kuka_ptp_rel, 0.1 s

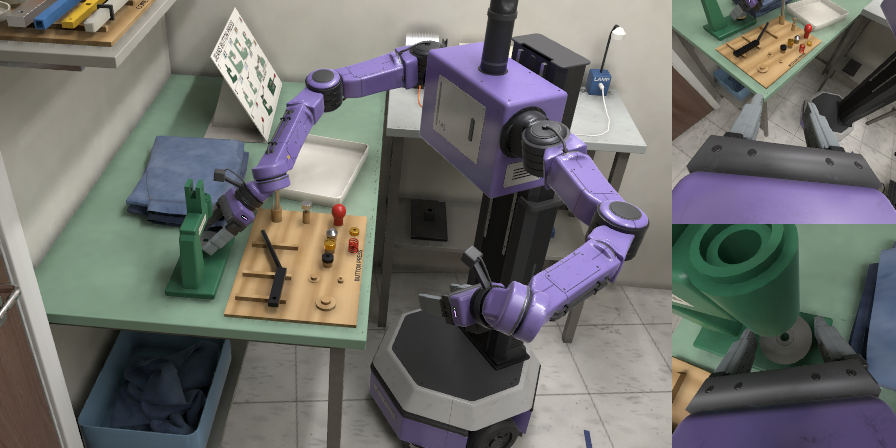R joints 82 11 81 61 22 65 59, 747 -56 51, 76 -6 -65, -8 -100 0, 81. L joints 75 83 110 66 100 127 -141, 462 480 205, 8 -85 -52, -100 -7 -5, 57. Torso joints 686. Base. Camera 1045 1252 1027, -35 -74 -58, -91 42 3

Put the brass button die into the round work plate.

R: PTP_REL {A1 0.97, A2 1.75, A3 0.20, A4 4.26, A5 -1.04, A6 2.78, A7 0.22}
L: PTP_REL {A1 0.02, A2 -0.06, A3 0.00, A4 -0.08, A5 -0.06, A6 0.06, A7 -0.03}
